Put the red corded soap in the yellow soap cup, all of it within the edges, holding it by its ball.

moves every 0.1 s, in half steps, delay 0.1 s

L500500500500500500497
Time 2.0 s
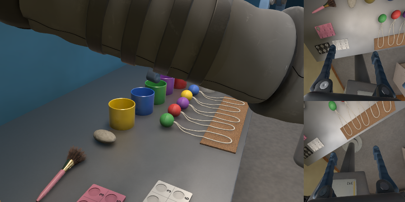C525 R577537423500600500572500569124e639491476 L516547389500600500572500570124e467501323

L501504507
L502510520500498500489
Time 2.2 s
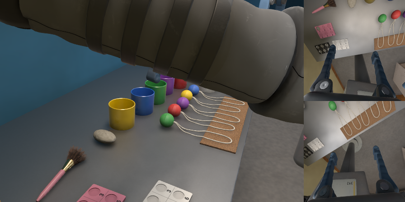C525 R577537423500600500572500569124e639491476 L516547389500600500572500570121e467501323

L506522547500494500500
L510534577500492500491
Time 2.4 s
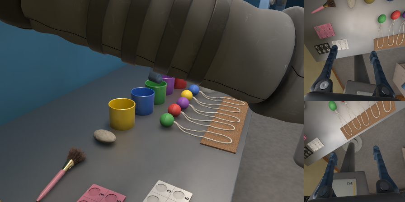C525 R577537423500600500572500570124e639491476 L516549392500600500571500571113e468501326

L515546602500490500500
L518556619500488500490
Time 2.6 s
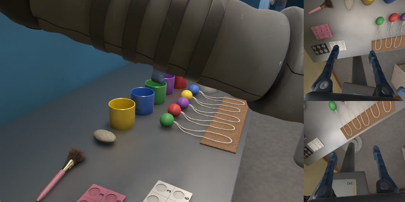C525 R577537423500600500572500570124e639491476 L517552399500600500569500573104e469502333

L519560629501486501500
L520562633501486501491
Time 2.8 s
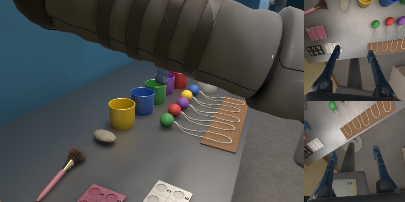C525 R577537423500600500572500570124e639491476 L518557410500600499566501575094e471504343

L519562635503486500500
L519562635503486500490
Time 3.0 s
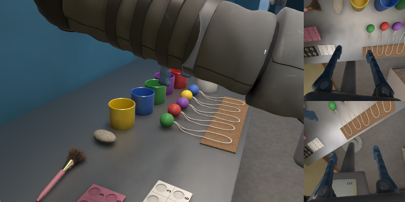C525 R577537423500600500572500570124e639491476 L520562421500600499563501578085e474506352

L517562633503486500500
L520562633503486500491e559542602
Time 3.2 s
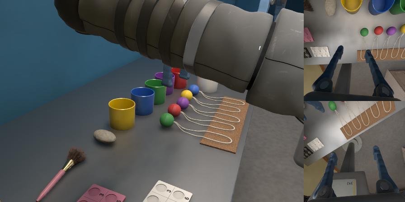C525 R577537423500600500572500570124e639491476 L521567432500600499560501580076e478509361

L519566632503486500500e565546599
L519570629504486501494e572548595
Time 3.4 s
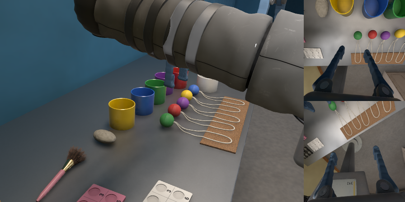C525 R577537423500600500572500569124e639491476 L523572443501600498556501583067e484512370

L516576621504486501500e572548586
L515582608504488501500e571552576
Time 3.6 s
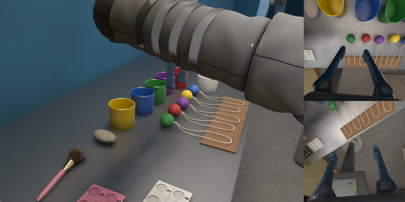C525 R577537423500600500572500570124e639491476 L524578453500600499553501585061e490516378

L511578581
L506566552
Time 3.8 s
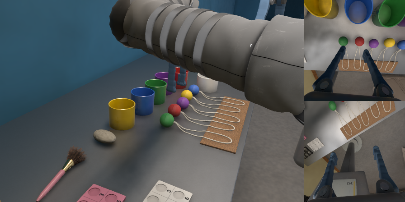C525 R577537423500600500572500569124e639491476 L526585461501600499551501586061e496520383

L502544526503498500500
hold
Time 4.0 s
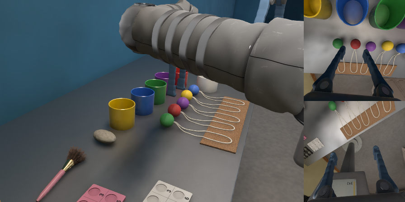C525 R577537423500600500572500570124e639491476 L526590464500600499550500587061e498523385

L500508503501498501500
hold
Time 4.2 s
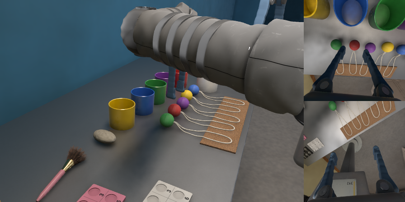C525 R577537423500600500572500570124e639491476 L526591464500600500550500587061e498523385

hold
hold
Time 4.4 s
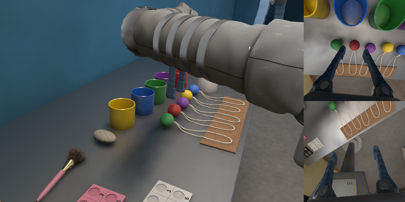C525 R577537423500600500572500570124e639491476 L526591464500600500549500587061e498523385

L500512500
L500526500
L501548499
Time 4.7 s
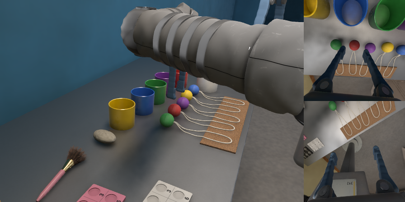C525 R577537423500600500572500570124e639491476 L526591464500600500549500587061e498524385

L501564499
L501574499
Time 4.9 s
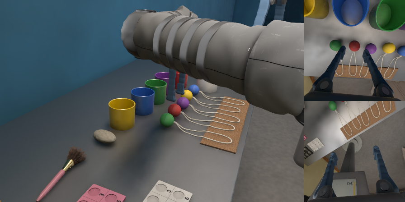C525 R577537423500600500572500569124e639491476 L526595464500600500549500587061e498527385

L500572500
L500558500
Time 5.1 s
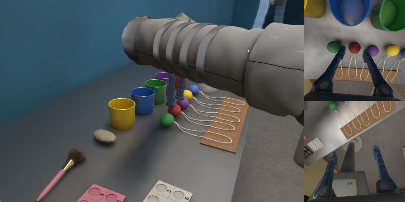C525 R577537423500600500572500569124e639491476 L526600464500600500549500587061e498529386

L501540501
L500522500
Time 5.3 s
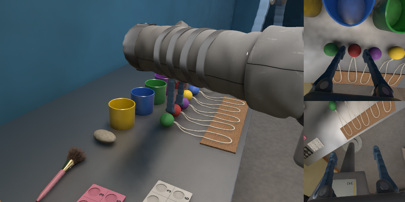C525 R577537423500600500572500569124e639491476 L526607464500600500549501587061e499533386

hold
hold
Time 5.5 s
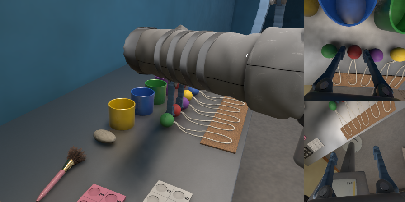C525 R577537423500600500572500570124e639491476 L526608464500600500549500587061e499534386

L500500500500500500460
L500500500500500500460
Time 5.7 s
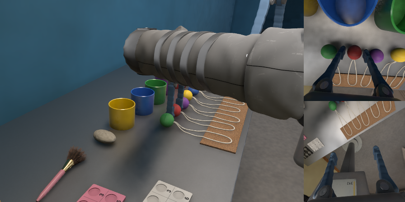C525 R577537423500600500572500570124e639491476 L526608464500600500549500587061e499534386

L500500500500500500460
hold
L500500500500500500460
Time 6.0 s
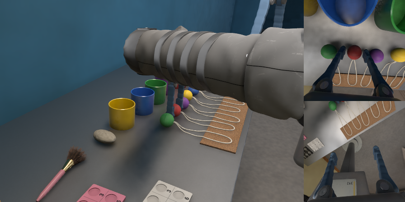C525 R577537423500600500572500570124e639491476 L526608464500600500549500587049e499534386

L500500500500500500490
L500500500500500500490
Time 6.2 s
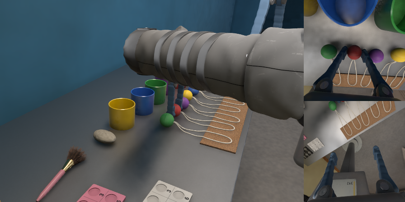C525 R577537423500600500572500570124e639491476 L526609464500600500549500587048e499534386

L500500500500500500490
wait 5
L500490500
L500476500
L500448500e493476498
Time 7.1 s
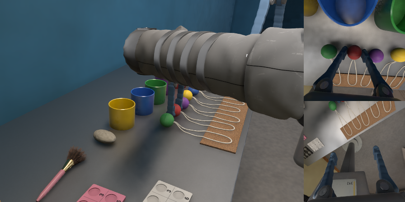C525 R577537423500600500572500570124e639491476 L526607464500600500549500587048e499533386

L500422500
L500396500503500500500
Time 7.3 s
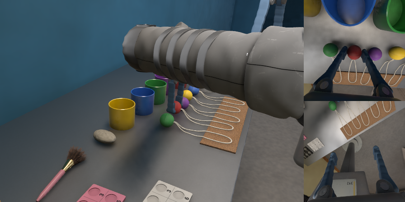C525 R577537423500600500572500570124e639491476 L526602464500600500549500587048e498530385

L500380500
L500372500503500503500
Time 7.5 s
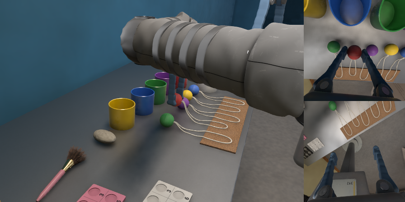C525 R577537423500600500572500570124e639491476 L526593464500600501549499587048e497525385

L500372500503500503500
L500388500503500503500
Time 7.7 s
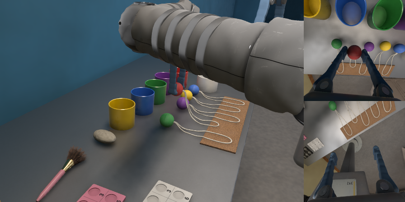C525 R577537423500600500572500570124e639491476 L526584464499600502550499587048e497521385

L500406500504500501500e500448494
L500426500504500501500
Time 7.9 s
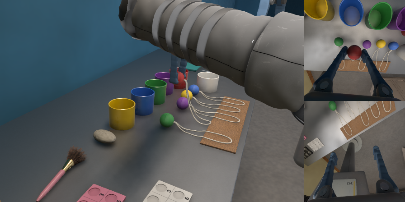C525 R577537423500600500572500569124e639491476 L526573464498600503549498587048e497512384

L500436500506500503500
L500440500506500503500
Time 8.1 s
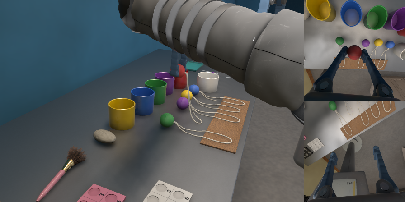C525 R577537423500600500572500569124e639491476 L526568464497600505550497587048e497510383

L499440499506500503500
L492440497504500504500
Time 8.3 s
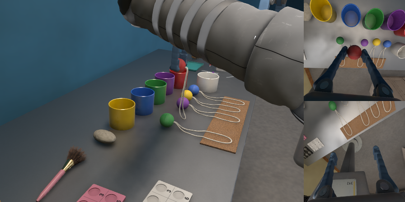C525 R577537423500600500572500570124e639491476 L526563464496600507550496587048e497507383

L477438494504500504500
L461426491506500503500
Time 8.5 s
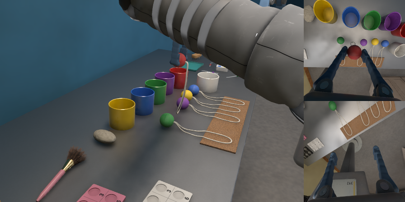C525 R577537423500600500572500570124e639491476 L525558463495600508550496587048e497503382

L444414485506500503500
L427404479506500503500
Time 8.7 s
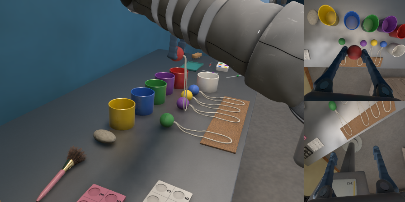C525 R577537423500600500572500570124e639491476 L521551462495599510550494587048e495499379

L413406476506500503500e474452453
L394424471506500503500e466464447
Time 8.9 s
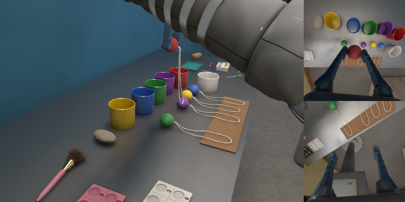C525 R577537423500600500572500570124e639491476 L514543461494599511550493586048e493494375

L382446467506500503500e459478443
L373470464504500504500e456490440
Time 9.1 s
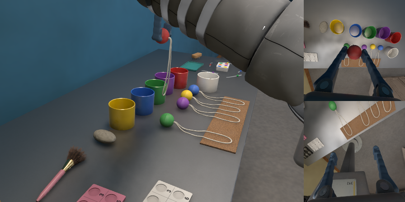C525 R577537423500600500572500570124e639491476 L505538458493599513550492586048e490492370

L372484465504500504500
L379494467504500504500
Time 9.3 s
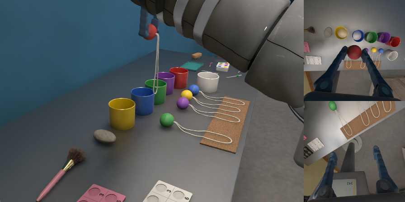C525 R577537423500600500572500570124e639491476 L494536455492599514550491586048e486492365

L390498470504500504500
L409500474504500504500
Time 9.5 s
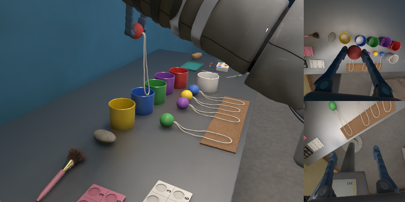C525 R577537423500600500572500570124e639491476 L485536452491598516550491586048e483492361

L424498479
L441498485503500503500
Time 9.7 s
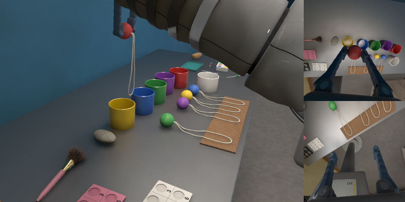C525 R577537423500600500572500570124e639491476 L478536450490598517550490586048e481493358

L456498486
L475500491
